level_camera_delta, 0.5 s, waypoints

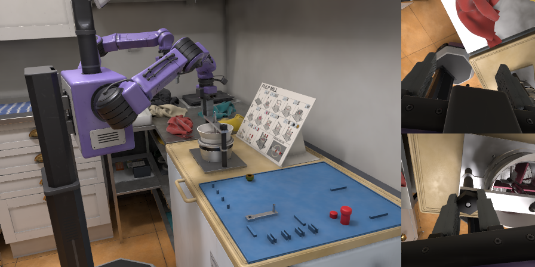R 13 384 1423, 0 100 0, 56 0 -83, 29. L -179 276 1671, 0 100 0, 95 0 -31, 94. Base. Camera 567, -1 32 95, 100 5 0

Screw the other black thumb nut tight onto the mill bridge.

R499499502500638500472 L500500500 B500500500
